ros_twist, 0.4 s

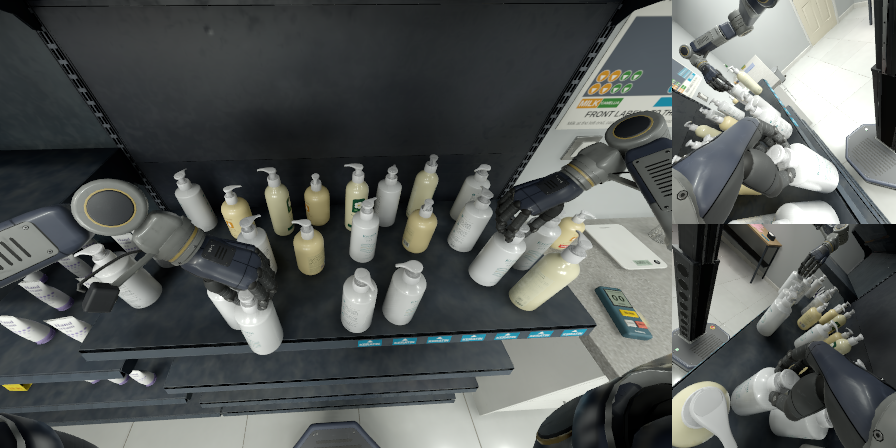R 462 -420 182, 0 2 -100, -8 100 2, 23, tips 19 28 124, 27 67 126, 4 63 125, -12 57 121, -28 61 109. L 328 139 184, 0 -2 -100, 11 99 -2, 24, tips 15 -30 123, 22 -70 125, 4 -68 125, -12 -63 122, -28 -65 109. Base. Camera 115 -5 594, 69 -4 -72, -5 -100 0

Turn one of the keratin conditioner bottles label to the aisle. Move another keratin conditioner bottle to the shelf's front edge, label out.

right_twist: {linear: {x: 0.000, y: -0.001, z: -0.001}, angular: {x: 0.00, y: 0.00, z: 0.00}}
right_gripper: {position: 0.007}
right_thumb: {thumb_x: -0.004, thumb_y: -0.003, thumb_z: 0.004}
right_index: {index_x: -0.002, index_y: 0.000, index_z: 0.002}
right_middle: {middle_x: -0.001, middle_y: 0.003, middle_z: 0.002}
right_ring: {ring_x: 0.000, ring_y: 0.000, ring_z: 0.000}
right_little: {little_x: 0.000, little_y: 0.000, little_z: 0.000}
left_twist: {linear: {x: 0.149, y: -0.217, z: 0.001}, angular: {x: 0.00, y: 0.01, z: 0.45}}
left_gripper: {position: 0.009}
left_thumb: {thumb_x: 0.000, thumb_y: 0.000, thumb_z: 0.000}
left_index: {index_x: 0.000, index_y: 0.000, index_z: 0.000}
left_middle: {middle_x: 0.000, middle_y: 0.000, middle_z: 0.000}
left_ring: {ring_x: 0.000, ring_y: 0.000, ring_z: 0.000}
left_little: {little_x: 0.000, little_y: 0.000, little_z: 0.000}
cmd_vel: {linear: {x: 0.000, y: 0.000}, angular: {z: 0.000}}
